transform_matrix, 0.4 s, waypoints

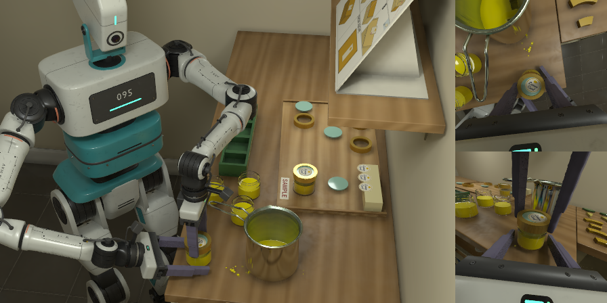R 512 -18 21, 34 88 -34, 93 -37 0, 88. L 511 -20 80, 0 0 -100, 64 -77 0, 70. Base. Camera 1497 -656 1290, -63 47 -61, 61 80 -1
right matrix: 0.129 0.931 0.342 0.512 0.317 -0.365 0.875 -0.018 0.940 -0.005 -0.342 0.021; gripper: 0.088
left matrix: 0.772 0.636 0.002 0.511 0.636 -0.772 -0.001 -0.020 0.001 0.002 -1.000 0.080; gripper: 0.070
base: 0.000 0.000 0.000

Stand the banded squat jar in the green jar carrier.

right matrix: 0.129 0.931 0.342 0.502 0.317 -0.365 0.875 -0.042 0.940 -0.005 -0.342 0.030
left matrix: 0.749 0.662 0.002 0.504 0.662 -0.749 -0.001 -0.010 0.001 0.002 -1.000 0.177; gripper: 0.061
